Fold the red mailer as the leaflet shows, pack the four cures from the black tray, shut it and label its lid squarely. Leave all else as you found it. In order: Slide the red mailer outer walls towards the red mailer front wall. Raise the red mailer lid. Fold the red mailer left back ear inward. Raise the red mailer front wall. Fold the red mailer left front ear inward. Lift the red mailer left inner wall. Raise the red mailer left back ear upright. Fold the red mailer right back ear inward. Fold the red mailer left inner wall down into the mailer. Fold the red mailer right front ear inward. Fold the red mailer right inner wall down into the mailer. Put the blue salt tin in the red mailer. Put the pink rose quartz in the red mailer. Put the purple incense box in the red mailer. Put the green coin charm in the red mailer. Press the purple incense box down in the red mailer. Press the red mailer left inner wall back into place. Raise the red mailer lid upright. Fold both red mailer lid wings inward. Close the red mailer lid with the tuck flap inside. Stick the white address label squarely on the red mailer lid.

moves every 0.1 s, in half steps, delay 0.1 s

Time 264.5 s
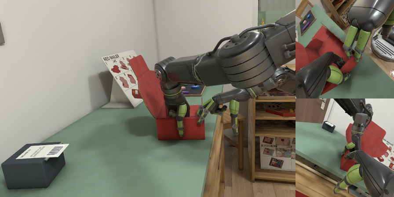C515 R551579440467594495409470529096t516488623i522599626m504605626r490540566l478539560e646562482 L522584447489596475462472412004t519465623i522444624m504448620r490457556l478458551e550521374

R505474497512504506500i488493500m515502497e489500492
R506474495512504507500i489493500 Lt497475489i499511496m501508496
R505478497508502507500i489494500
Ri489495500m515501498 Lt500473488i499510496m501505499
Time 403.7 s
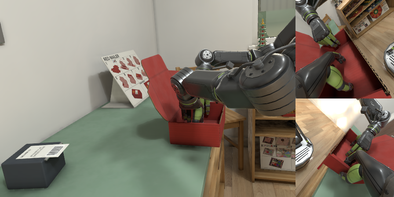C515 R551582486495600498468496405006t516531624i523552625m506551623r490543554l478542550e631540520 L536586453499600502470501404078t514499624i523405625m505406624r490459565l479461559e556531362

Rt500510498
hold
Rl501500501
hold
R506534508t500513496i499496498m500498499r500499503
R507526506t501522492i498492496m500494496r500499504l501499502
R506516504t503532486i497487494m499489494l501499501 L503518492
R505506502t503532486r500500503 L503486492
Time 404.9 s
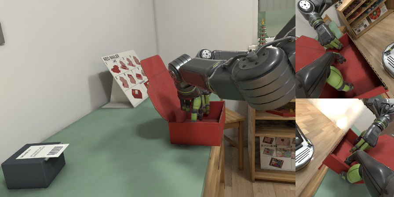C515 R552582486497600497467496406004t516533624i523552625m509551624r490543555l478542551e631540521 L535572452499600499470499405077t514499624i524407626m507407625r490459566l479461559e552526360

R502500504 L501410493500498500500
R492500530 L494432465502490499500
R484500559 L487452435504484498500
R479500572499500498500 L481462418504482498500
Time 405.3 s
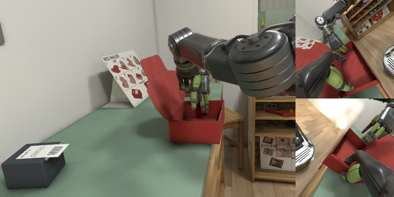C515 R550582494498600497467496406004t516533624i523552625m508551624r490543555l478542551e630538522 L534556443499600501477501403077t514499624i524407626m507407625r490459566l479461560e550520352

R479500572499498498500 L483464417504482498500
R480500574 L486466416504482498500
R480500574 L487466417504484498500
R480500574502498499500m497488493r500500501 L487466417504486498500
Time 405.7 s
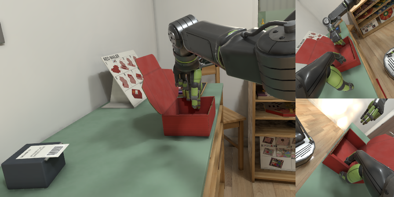C515 R545582508498600496468496405004t516533624i523551625m508551624r490543555l478542551e624533523 L531550427500600504488504401077t514499624i524407626m507407625r490459566l479461560e554516334

R480500574 L487468417504486498500
R480500574 L488468415504488498500
R482498569m503490494 L490470414502488499500
R491498542 L490470414502488499500
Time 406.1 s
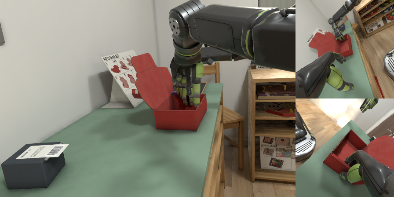C515 R541582523498600497470496405004t515533624i523552625m502551624r490544555l478542551e614525522 L528543409499600506498506400077t514499624i524407626m507407625r490459566l479461560e562510318

R498498514 L491472420502488499500
L495482452
R502498499500500500500 L499492485
hold
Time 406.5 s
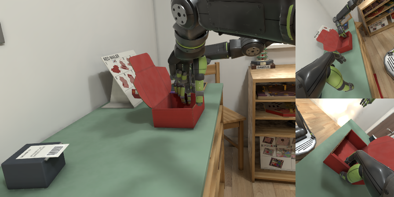C515 R540582525498600497470496405004t515533624i523552625m502551624r490544555l478542551e612524522 L527539398499600507503508400077t514499624i524407626m507407625r490459566l479461560e568505310

L501498502500500500500
hold
hold
R504498500 L504500500
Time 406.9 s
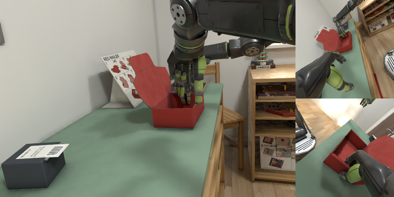C515 R540582525498600497470496405004t515533624i523552625m502551624r490544555l478542551e612524522 L526539398499600508503508400077t514499624i524407626m507407625r490459566l479461560e568505310

R506500499t502531487i497485493m503489494 L505500502
hold
hold
R503498501
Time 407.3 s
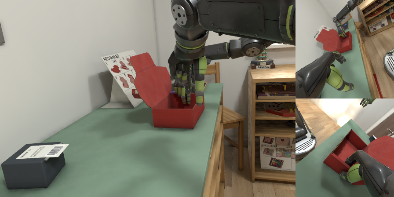C515 R541582525498600497470496405004t515533624i521552625m504551624r490544555l478542551e612524522 L527539398499600507503508400077t514499624i524407626m507407625r490459566l479461560e568505310

hold
Rt501516495i500491497m501494497
Rt500499500i500499500m500499500
Rt500498500i499502500m499502500
Rt500497499i500506500m499504500
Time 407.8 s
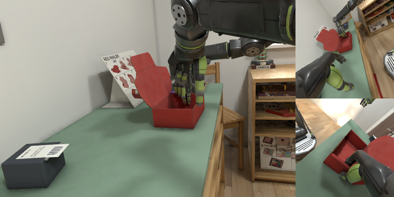C515 R541582525498600497470496405008t515530625i521553626m504552624r490543556l478542551e612524522 L527540398499600507503507400077t514499624i524407626m507407625r490459566l479461560e568506310

Rt500492499i500513500m499512500r500499502l500499501
Rt500480499i500522500m501519501r500499504l501498505
Rt500472500i501526500m501531501r500499503l500499503
Rt500480500i502523500m502523501r500498507l501498503
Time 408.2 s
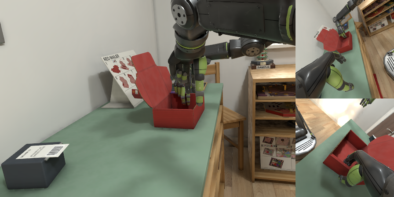C515 R541582525498600497470496405049t515511624i521576626m504574625r490542558l478540555e612524522 L527539398499600508503508400077t514499624i524407626m507407625r490459566l479461560e568505310

Rt500491500i502516500m502517500r500499506l501498503
Rm502508500r499500507
Rr499500507
Ri501500499l500500501
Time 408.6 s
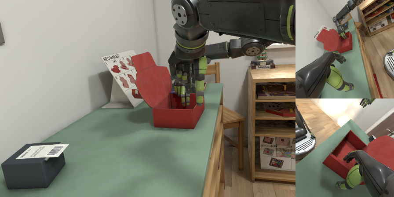C515 R540581525498600497470496405074t515502624i523591626m506591625r490541563l479538558e612524523 L527539398499600508503508400077t514499624i524407626m507407625r490459566l479461560e568506310

Rr500500507l500500501
Rr500500507
R504488498r500500507l501501501
R504452498
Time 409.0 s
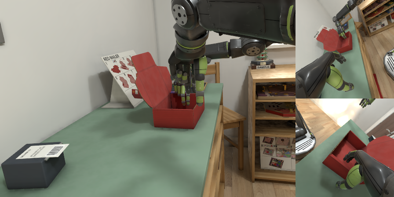C515 R541580525497600497469496405074t515502624i524591625m506591625r490540569l479538559e613524523 L527540398499600507503508400077t514499624i524407626m507407625r490459566l479461560e567506310

R507418501r500500502l500501501
R518400509r500501497
R533418518499506498500r500500495
R544450528499516498500r500501497e551494533
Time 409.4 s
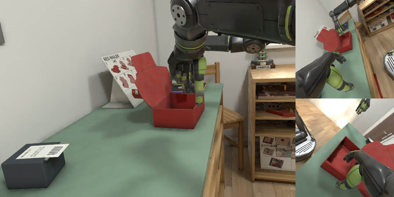C515 R543562527498600497468497405074t515502624i524591625m506591625r490541568l478539560e618521529 L527539398499600508503508400077t514499624i524407626m507407625r490459566l479461560e568505310

R549476530499526498500r500500498e565504534
R545490530500534500500
R542496527500538500500
R539498526500538500500
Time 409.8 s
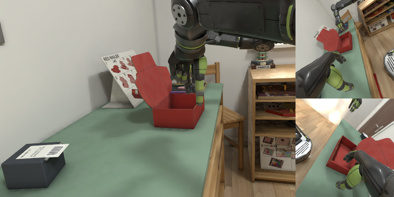C515 R553559534498600498447497415074t515502624i524591625m506591625r490541566l478539560e633523535 L527539398499600507503507400077t514499624i524407626m507407625r490459566l479461560e568506310

R539496526499538498500
R541496525499538498500
R541498525500538500500
R541498525500538500500
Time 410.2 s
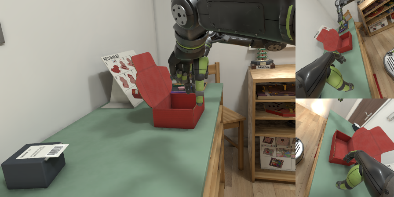C515 R561559540498600499425498434074t515502624i524591625m506591625r490541566l478539560e648523539 L527539398499600507503507400077t514499624i524407626m507407625r490459566l479461560e568506310

R541498525502538499500
R539498526502538499500
R539498526500538500500
R541498525500538500500
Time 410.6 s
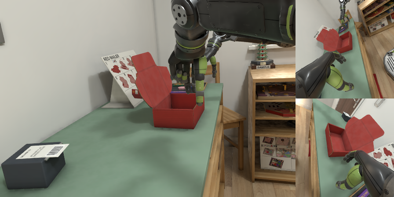C515 R569559546499600500409499458074t515502624i524591625m506591625r490541566l478539560e662519541 L527539398499600507503507400077t514499624i524407626m507407625r490459566l479461560e567506310

R541498525501538497500
R542498527501540497500
R542498527502540499500
R541496525500538500500
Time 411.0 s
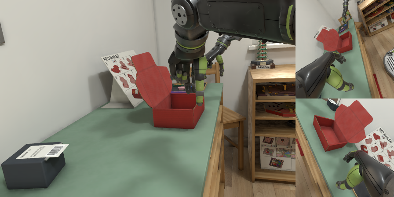C515 R578559552500600501401500486074t515502624i524591625m506591625r490541566l478539560e675511542 L527539398499600507503507400077t514499624i524407626m507407625r490459566l479461560e567506310

R531496519500528500500
R515498508500514500500
hold
hold
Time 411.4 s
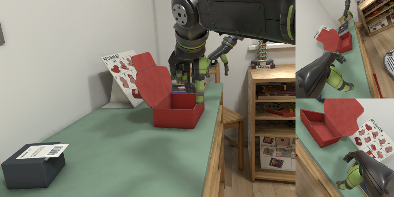C515 R582558554499600500400499499074t515502624i524591625m506591625r490541566l478539560e679507542 L527539398499600507503507400077t514499624i524407626m507407625r490459566l479461560e567506310

hold
hold
hold
L503496501503502501500
L503496507505504502500
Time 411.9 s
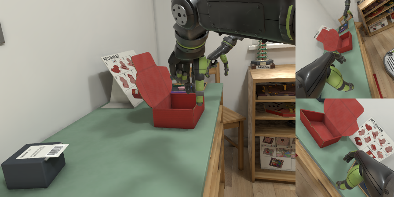C515 R582558554500600500400500499074t515502624i524591625m506591625r490541566l478539560e679507542 L527539398499600508503508400077t514499624i524407626m507407625r490459566l479461560e567506310

L507492514510506502500
L511488523517510503500
L513484532524512504500e501504502
L514480540529514506500e501506502
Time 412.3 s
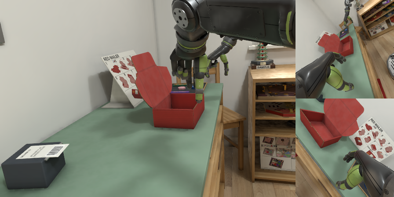C515 R581558554500600500400500499074t515502624i524591625m506591625r490541566l478539560e679507542 L529537404498598520496520402077t514499624i524407626m507407625r490459566l479461560e568507310

L514474544533514509500e502512504
L514468549538514511500e503518505
L511460550544510513500e504518505
L506454550548506513500e506522504
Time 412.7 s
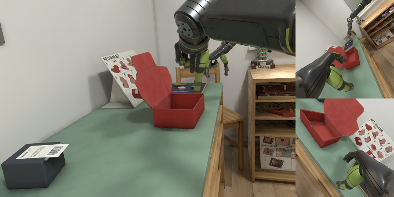C515 R582558554500600500400500499074t515502624i524591625m506591625r490541566l478539560e679507542 L531530416493589546484544412077t514499624i524407626m507407625r490459566l479461560e568510311

L500448547549500514500e507524506
L491444542550494516500e509526505
L481442534551486518500e509526505
L470446525548476517500e512530506
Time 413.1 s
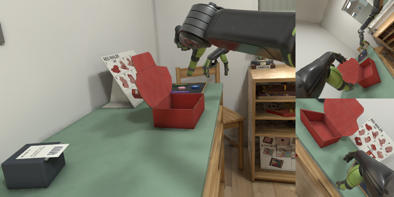C515 R582558554500600500400500499074t515502624i524591625m506591625r490541566l478539560e679507542 L528518426481565574480571432077t514499624i524407626m507407625r490459566l479461560e570515312

L458454513542468513500e515532504
L446466499536460510500e516532506
L437486488528454507500e518532505
L433506476515448504500e520532506
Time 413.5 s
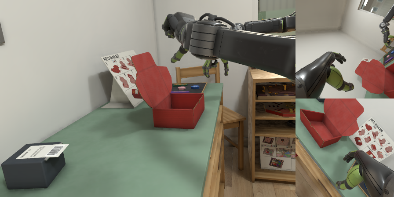C515 R582558554500600500400500499074t515502624i524591625m506591625r490541566l478539560e679507542 L516510427455542579491585449077t514499624i524407626m507407625r490459566l479461560e573521313

L434530467503446496500
L441554459491448491500e525534506
L451576452480452485500e526532503
L466594447469458477500e528530502
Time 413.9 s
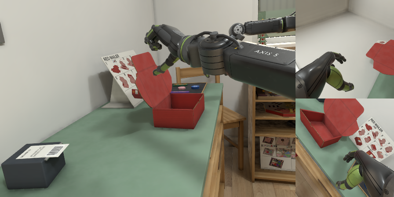C515 R582558554500600500400500499074t515502624i524591625m506591625r490541566l478539560e679507542 L502521417433550554517582445077t514499624i524407626m507407625r490459566l479461560e578528314

L484608443462466472500e528528502
L499608438455474466500e527524501
L513596434455484462500e522520500
L521574432459492460500e517512499
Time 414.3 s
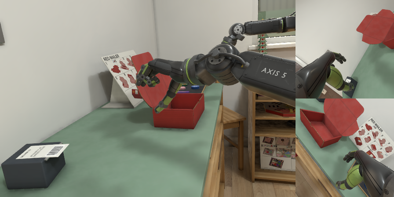C515 R582558554500600500400500499074t515502624i524591625m506591625r490541566l478539560e679507542 L501545403441578522546555430077t514499624i524407626m507407625r490459566l479461560e584533314

L526550434466498461500e512506497
L532528436471504463500e509500496
L540514444476510463500e505498496
L546502452481516465500e503498496
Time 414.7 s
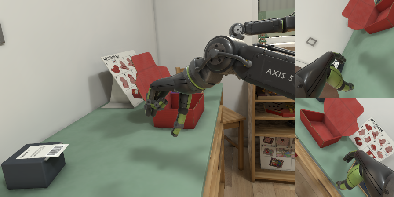C515 R582558554500600500400500499074t515502624i524591625m506591625r490541566l478539560e679507542 L510554388470595503555520419077t514499624i524407626m507407625r490459566l479461560e586533313

L551494458485522469500e503498496
L553488462489526472500e502498495
L553484468491528476500e502498495
L551482471494528478500e501498497
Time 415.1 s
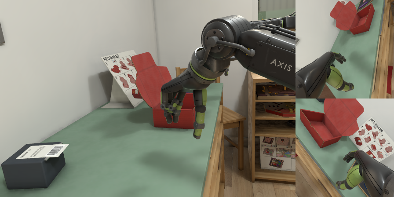C515 R582558554500600500400500499074t515502624i524591625m506591625r490541566l478539560e679507542 L521553382487599500543506410077t514499624i524407626m507407625r490459566l479461560e587533312

L546480476497526484500e501496497
L541480478498524486500e501498497
L533482482499522489500e499498498
L526484485500518491500e499498498
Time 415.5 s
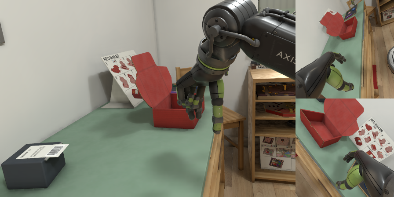C515 R582558554500600500400500499074t515502624i524591625m506591625r490541566l478539560e679507542 L530549377497600500525501403077t514499624i524407626m507407625r490459566l479461560e588533312

L521488488499512494500e500498500
L514490491500508496500
hold
hold
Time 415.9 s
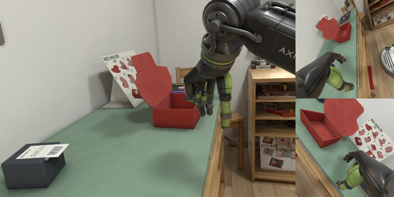C515 R582558554500600500400500499074t515502624i524591625m506591625r490541566l478539560e679507542 L533548376500600500518500402077t514499624i524407626m507407625r490459566l479461560e588533311

hold
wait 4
B501498501
B504490502
L500498500 B508479504
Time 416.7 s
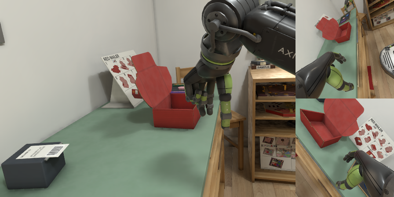C515 R581558555500600501400500499074t515502624i524591625m506591625r490541566l478539560e679507544 L533548376500600500519500402077t514499624i524407626m507407625r490459566l479461560e588532313

B513468505
B517458506
B520450508
B522445509
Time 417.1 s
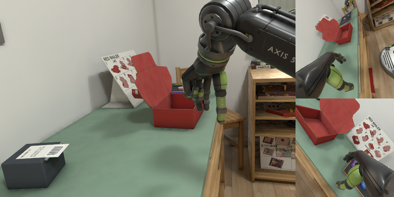C515 R578558573500600500400500497074t515502624i524591625m506591625r490541566l478539560e676507562 L533548393500600500521500402077t514499624i524407626m507407625r490459566l479461560e589532330

B523442509
B523441509
B523442509
B522445509
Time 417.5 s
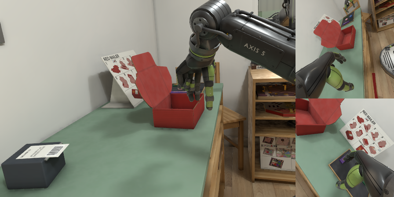C515 R573558595500600500400500494074t515502624i524591625m506591625r490541566l478539560e671507590 L533548414500600500523500403077t514499624i524407626m507407625r490459566l479461560e590532355

B519450508
B516457507
R501494493502500499500 B513467505
B509477504
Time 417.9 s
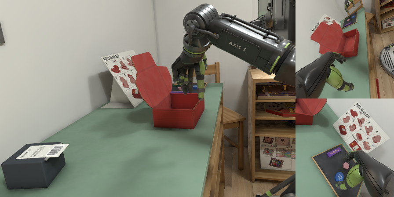C515 R568559616500600500400500492074t515502624i524591625m506591625r490541566l478539560e666507611 L532547434500600500525500403077t514499624i524407626m507407625r490459566l479461560e591532374

R502494493 B505488502
hold
hold
hold
